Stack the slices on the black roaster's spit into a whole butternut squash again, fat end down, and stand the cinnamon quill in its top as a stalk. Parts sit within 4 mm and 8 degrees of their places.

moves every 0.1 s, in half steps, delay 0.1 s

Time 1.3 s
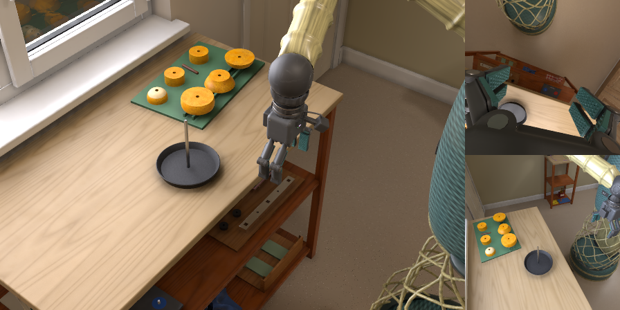C542 R530736504500600501448500415112e575655612

hold
B500500506
B500500521
R500500497 B500500539
B500500550
B500500550
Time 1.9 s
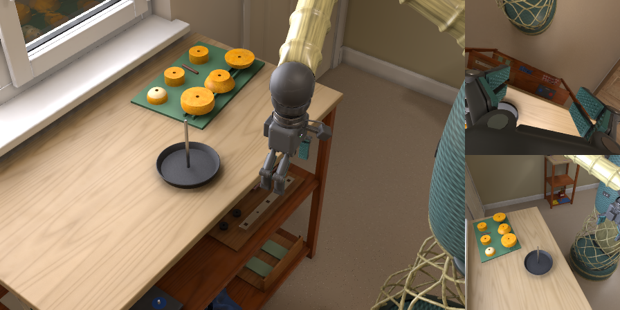C542 R530736493500600500455500411112e569656607

B500500539
B500500521
hold
R500500503
hold
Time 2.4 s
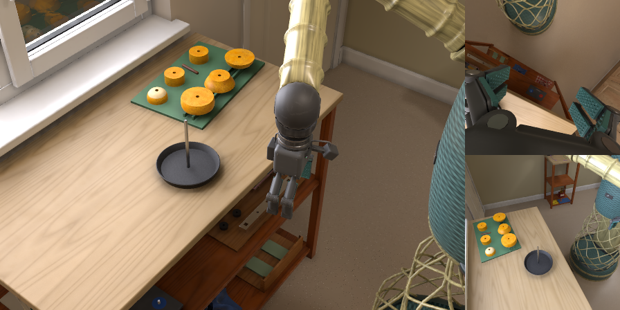C542 R532736480500600501464501407112e557655595

R500500500
hold
hold
R496500507497504500500
R488502516496512499500
R477506533490520497500
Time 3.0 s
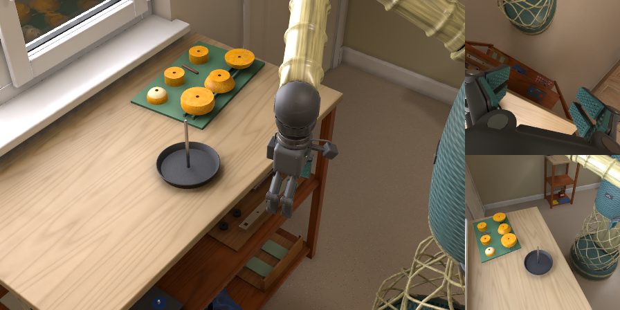C542 R531736481500600500462500407112e557656596

R468506544484528497500
R463506552484534497500
R463508555483534496500
R462508554483534496500
R460508556483536496500
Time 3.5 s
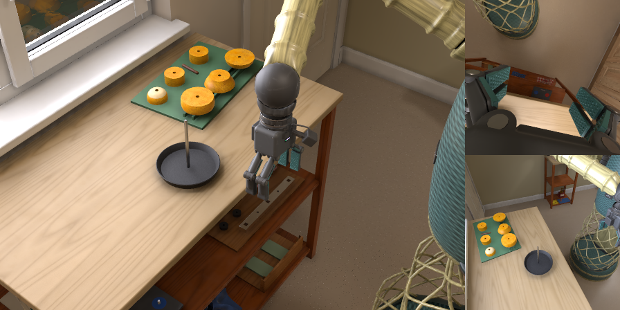C542 R524737491501599489442491419112e561661612

R460508556484536497500
R460508556483534498500
R460506556481534497500
R460508556483534496500
R460508556484534497500
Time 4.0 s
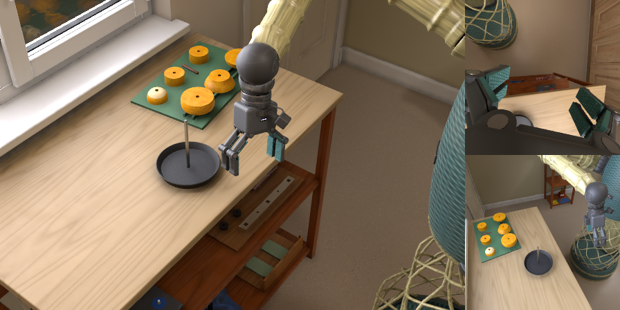C542 R512739507497596471417481447112e569669630

R462508554484534497500
R462506554481536497500
R460506556481536497500
R460508556483534496500
R462508554484534497500
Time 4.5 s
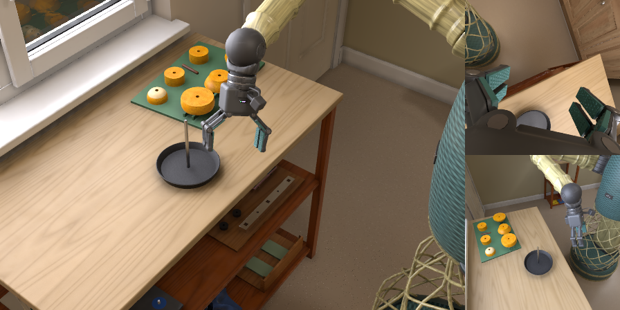C542 R502741523489590458404478480112e577676644

R462508554484536497500
R460506556481536497500
R460506556481534497500
R460508556484534497500
R460508556484534497500
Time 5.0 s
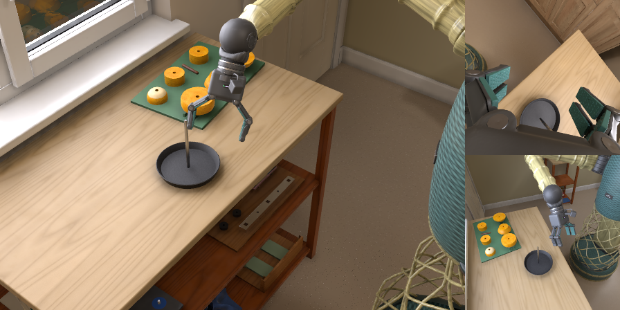C542 R492743536478583450403481512112e586682654

R460506556483534498500
R460506556481536497500
R460508556483536496500
R462508554484534497500
R463506552484534497500
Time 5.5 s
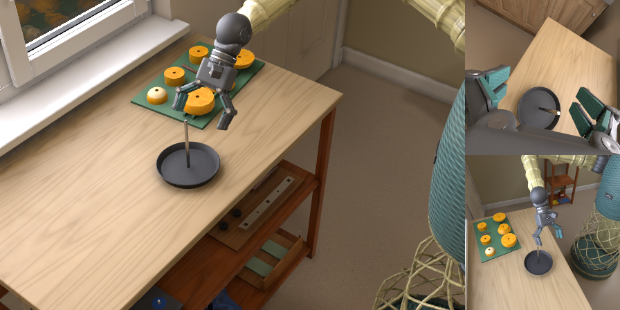C542 R480745553462575446413490548112e592685661

R467504548486530498500
R472504539489524498500
R481502526493518499500
R487502515496512499500
hold
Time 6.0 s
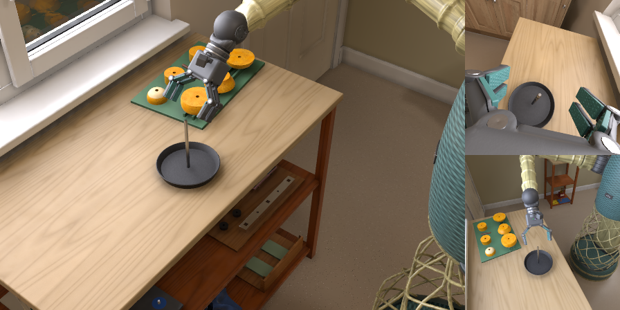C542 R472747564451570448427499569112e596686663

R499500502
hold
hold
hold
hold
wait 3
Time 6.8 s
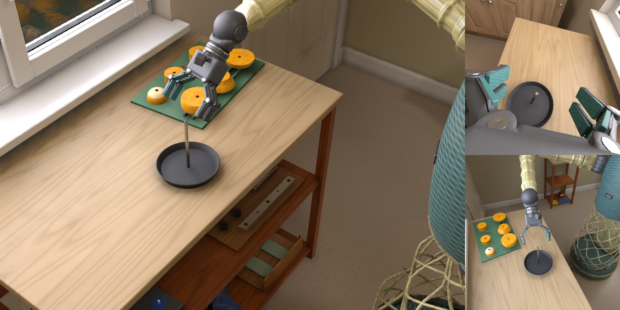C542 R471747565450570449429500570112e596686664

R500500497
hold
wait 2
R505502515
R511506533
R520512562
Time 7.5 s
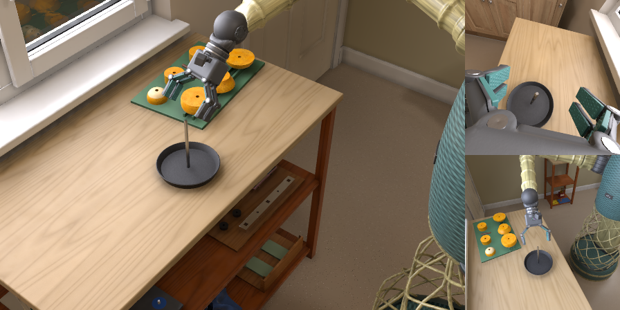C542 R472747566450570449429500570112e597686664

R528518587
R533522602
R534524605
R534522605
R534522605
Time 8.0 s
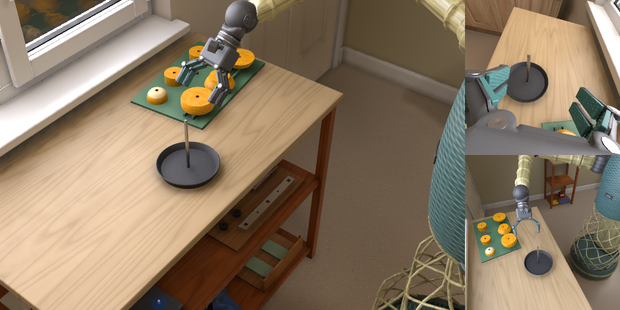C542 R479752589450569449429500570112e612694675

R532522607
R532522607
R534522605
R534524605
R534522605
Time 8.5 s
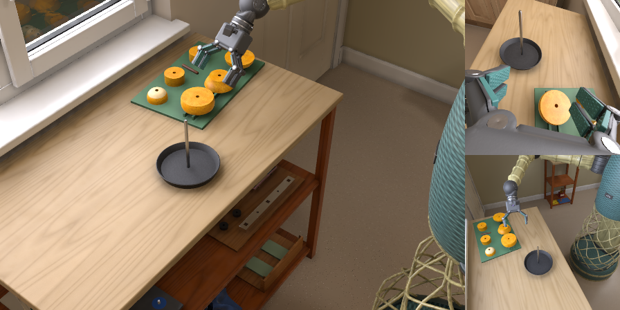C542 R488758617450569449429500570112e631703683

R534522605
R534522605
R534522605
R534522605
R534522605
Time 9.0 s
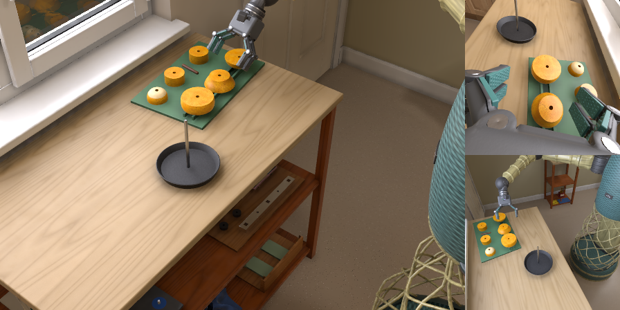C542 R497764646450569448429500570112e645710687

R534522605
R533520602
R529518589
R523516572
R515510550
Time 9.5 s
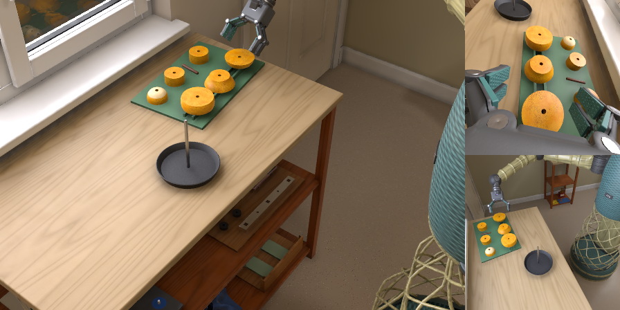C542 R506770674450569448428500570112e653713688

R509506529
R504502511
R502500501
hold
hold
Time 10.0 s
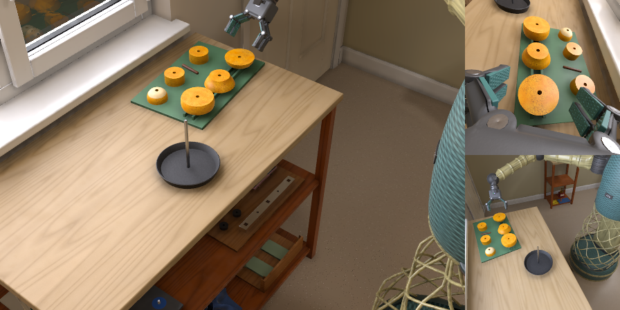C542 R508771682450569448429500570112e654714688

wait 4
R495506496
R492518491
R488532487
R485540484
R483542486
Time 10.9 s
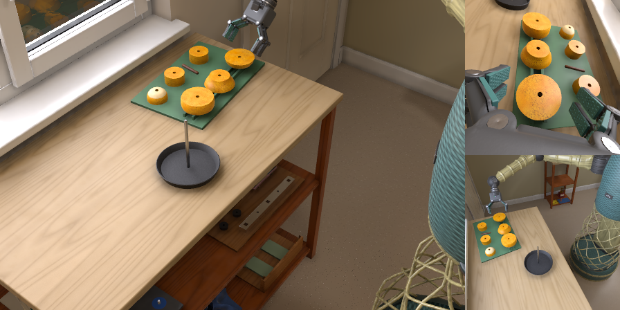C542 R506776680450569448429500570112e652715688

R485540484
R489528488
R494516492
hold
hold
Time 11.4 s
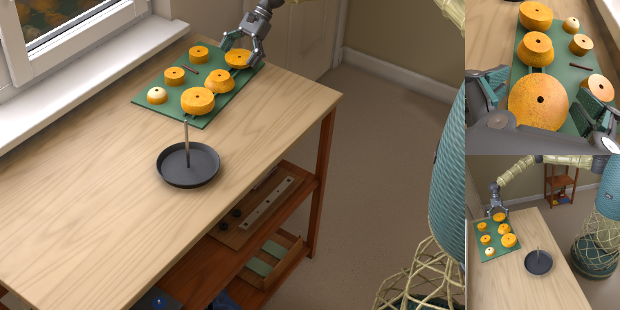C542 R503784677450569448429500570112e648718687

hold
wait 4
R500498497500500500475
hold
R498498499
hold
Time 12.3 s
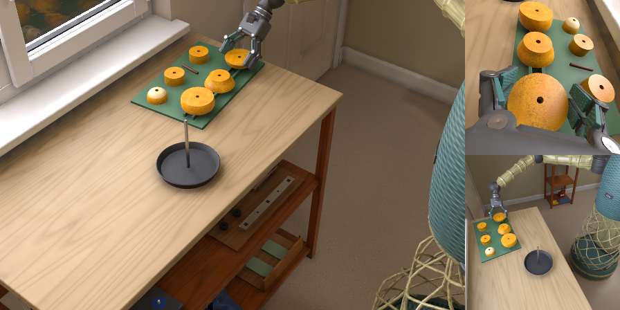C542 R503784677450569448429500570094e648719687

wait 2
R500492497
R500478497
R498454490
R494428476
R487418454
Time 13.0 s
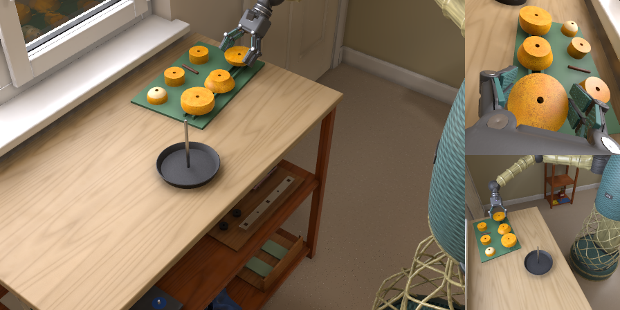C542 R503780677449569448429500570094e649717687

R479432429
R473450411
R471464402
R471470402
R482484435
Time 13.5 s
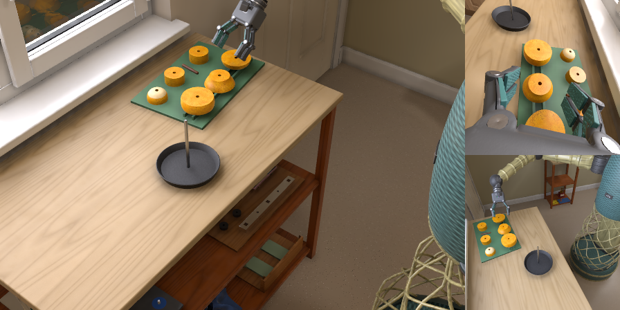C542 R498765660450570449429500570087e646710687

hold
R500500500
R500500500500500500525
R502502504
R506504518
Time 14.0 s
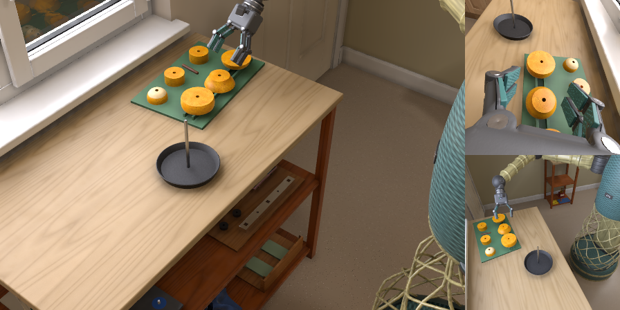C542 R495762650450570449429500570087e643708686

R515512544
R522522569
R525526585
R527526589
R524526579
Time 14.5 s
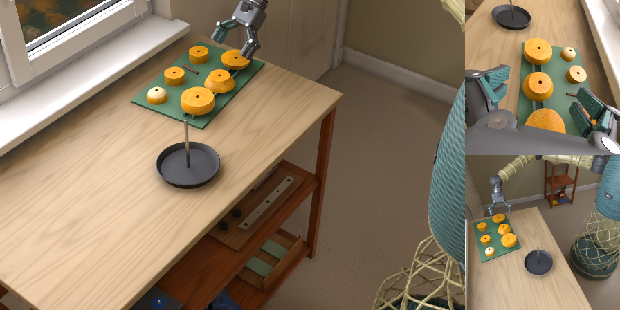C542 R499766663450570449429500570112e647711687

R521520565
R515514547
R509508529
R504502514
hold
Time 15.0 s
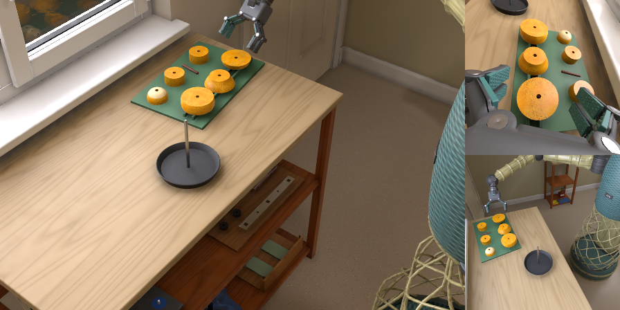C542 R504771679450569448429500570112e650714687

hold
R500500497
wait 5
R500498500
hold
hold
R498508496
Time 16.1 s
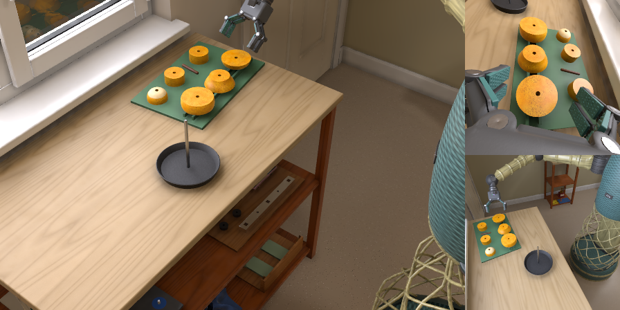C542 R504771680450570449429500570112e650714687

R495518493
R491532489
R488540487
R489544485
R489538485
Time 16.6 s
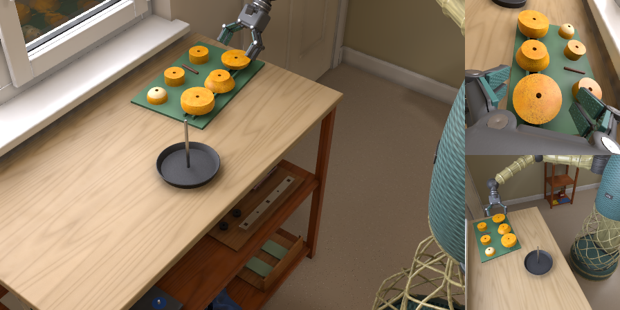C542 R502779678450570449429500570112e648716687

R491528489
R495516493
hold
R501500498
hold
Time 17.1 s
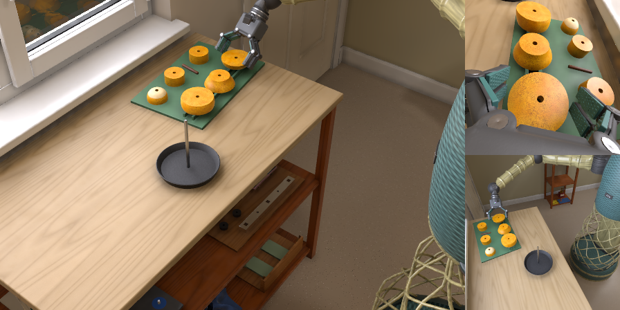C542 R501784676450570449429500570112e645718687

R498500499
hold
hold
R501498498500500500475
hold
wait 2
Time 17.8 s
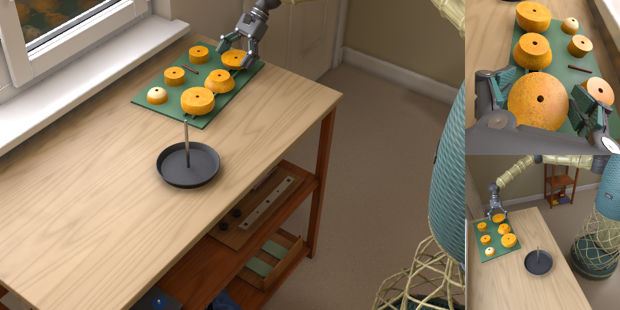C542 R501784676450569449429500570094e645718687

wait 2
R498492499
R498478499
R498452493
R497424485
R493410468
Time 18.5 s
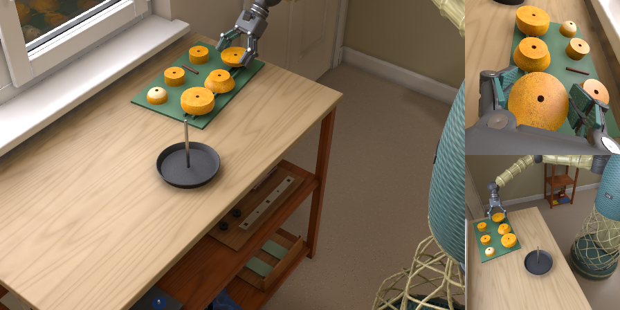C542 R500780676449569449429500570093e646716687

R485412447
R479428426
R475448413
R473464403
R474474398
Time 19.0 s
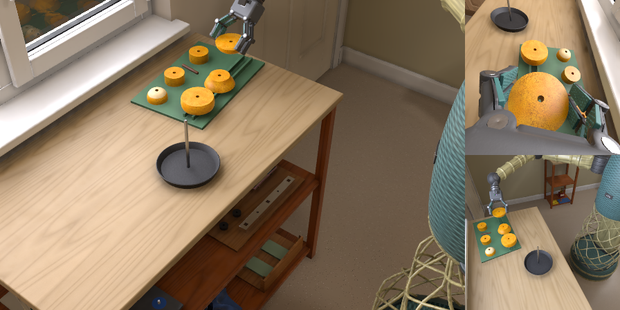C542 R496760661450570449429500570093e645708686

R474478396
R472480397
R472482397
R472480394
R472480394
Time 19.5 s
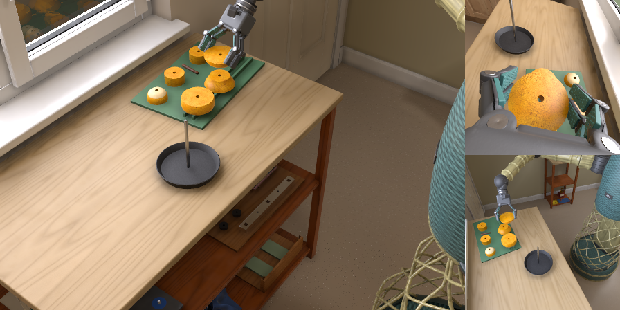C542 R489755634450570449429500570093e636703684

R474480396
R472480397
R472480397
R472480397499500502500
R475482397
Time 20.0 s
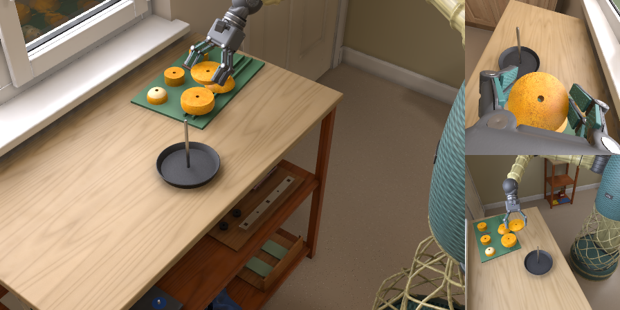C542 R481750606450570449429500570093e621696679

R475482397
R472480397
R472482397
R474480398
R477482407
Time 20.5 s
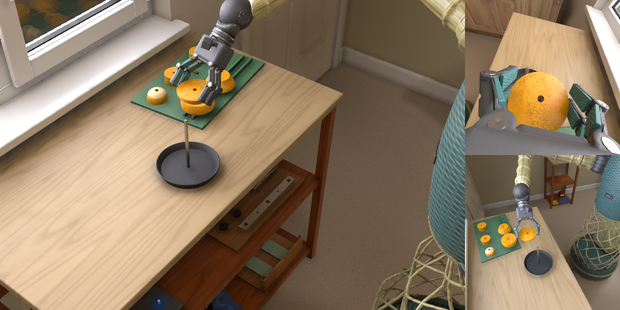C542 R474746579450569449429500570093e605687669

R481490423
R487500447
R494510474
R499512492
hold
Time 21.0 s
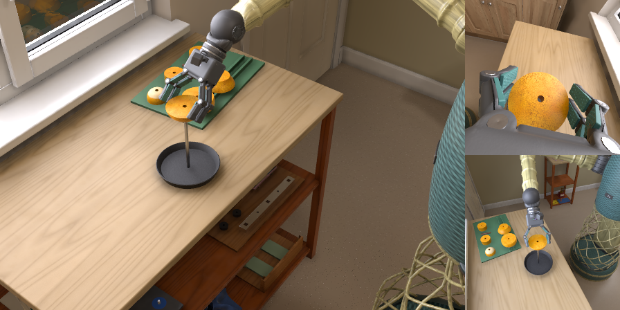C542 R469745561449570449429500570093e593681660

hold
hold
R500502500
R502506501
R503508503
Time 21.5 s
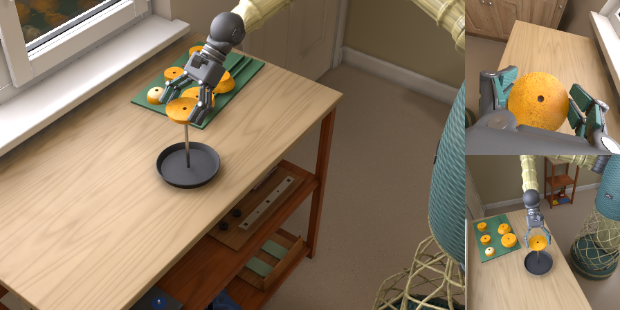C542 R470746561449569449429500570093e593682660

R503510500
R501510498
R500510500
R500510500
R502510501
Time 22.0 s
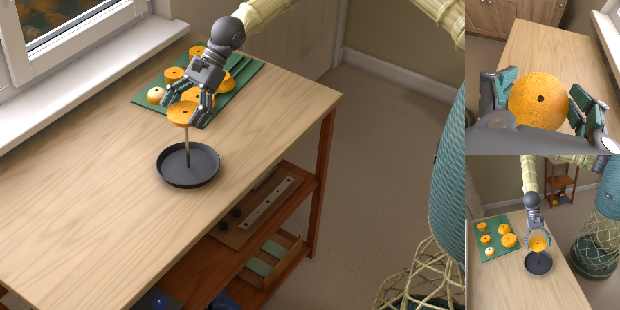C542 R470749561449569449429500570093e593683660

R501508498
hold
hold
hold
R500512500
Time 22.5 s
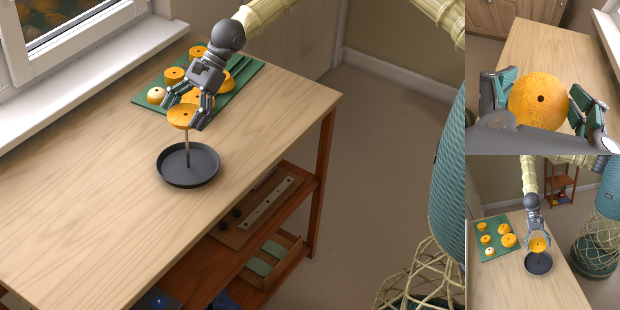C542 R470750561449569449429500570093e593683660

R500528500
R501550498
R501564498
R503572500
R503574500
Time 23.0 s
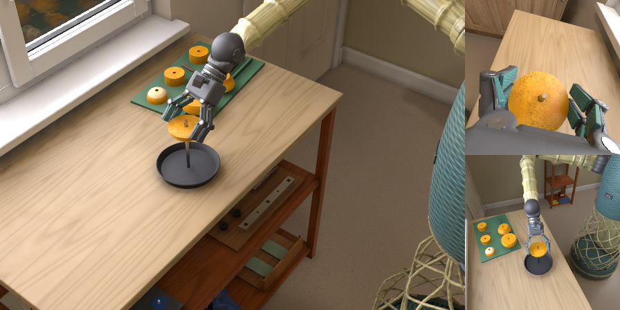C542 R470762561449569449429500570094e591688660

R501574498
R501572498
R501570498
R501566498
R503552500
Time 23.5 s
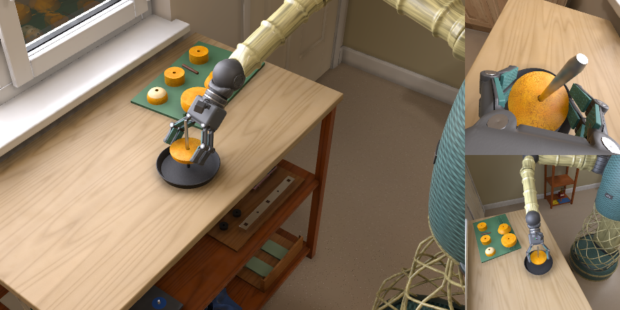C542 R470782561449569449429500570093e587696659

R501536498
R501522498
R501514498
R501506498
hold
